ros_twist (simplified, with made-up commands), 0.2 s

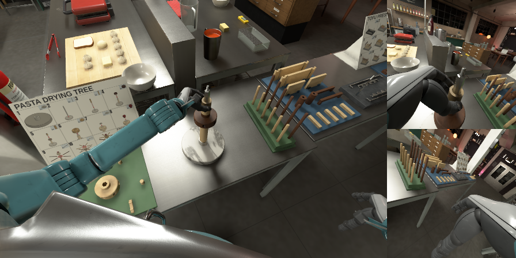R 329 -378 194, 9 15 -98, 87 -50 0, 96, tips 15 -12 123, 21 106 124, 4 106 125. L 541 102 284, 43 -66 -62, -82 -57 3, 27, tips 15 -24 124, 22 -66 125, 4 -67 125. Base. Camera 89 20 768, 56 16 -81, 27 -96 0

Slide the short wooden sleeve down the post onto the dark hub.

right_twist: {linear: {x: 0.000, y: 0.000, z: 0.000}, angular: {x: 0.00, y: 0.00, z: 0.00}}
right_gripper: {position: 0.096}
right_thumb: {thumb_x: 0.000, thumb_y: 0.000, thumb_z: 0.000}
right_index: {index_x: 0.000, index_y: 0.000, index_z: 0.000}
right_middle: {middle_x: 0.000, middle_y: 0.000, middle_z: 0.000}
left_twist: {linear: {x: -0.001, y: 0.005, z: 0.003}, angular: {x: 0.00, y: 0.00, z: 0.00}}
left_gripper: {position: 0.026}
left_thumb: {thumb_x: -0.005, thumb_y: 0.080, thumb_z: 0.015}
left_index: {index_x: 0.005, index_y: -0.051, index_z: 0.010}
left_middle: {middle_x: -0.004, middle_y: -0.031, middle_z: 0.006}
cmd_vel: {linear: {x: 0.000, y: 0.000}, angular: {z: 0.00}}
